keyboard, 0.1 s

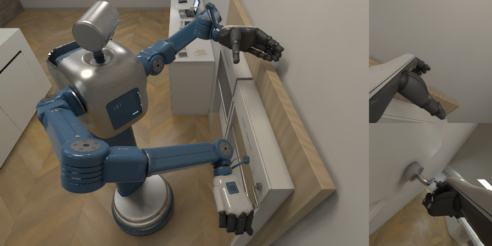R 181 781 208, 3 83 -56, 24 -55 -80, 0, tips 49 92 145, 29 59 90, 8 58 91, -14 54 83, -31 53 77. L 265 412 704, 24 15 -96, -97 9 -23, 136, tips 21 15 175, 30 -148 177, 6 -149 178, -18 -150 173, -40 -147 146. Camera 2265, 0 74 67, 100 0 0

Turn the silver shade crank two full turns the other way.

R> d1 f15 w8 L> f1
